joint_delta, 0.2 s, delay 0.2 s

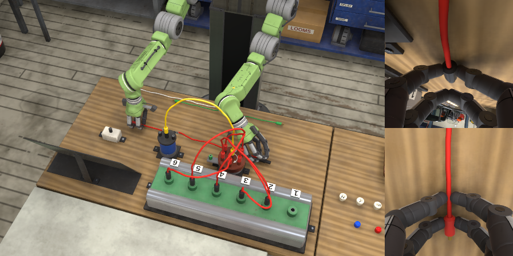R joints 9 1 54 36 36 -110 26, 542 -269 833, 0 0 -100, 100 1 0, 2, tips 19 -9 145, 18 9 145, -18 12 145, -18 -12 145. L joints -14 0 36 52 -16 -98 38, 572 254 848, 29 65 -70, -95 25 -17, 10, tips 18 13 144, 18 -13 145, -18 -4 145, -18 4 145. Torso joints 768. Base. Camera 1538 307 2252, -58 -20 -79, -30 95 -2

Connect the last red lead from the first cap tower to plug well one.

R495451571544554403557498t500528483i500459470m500457470r500543470 L491413578588542417489490t500468481i500546466m500543463r500458463 B500500500
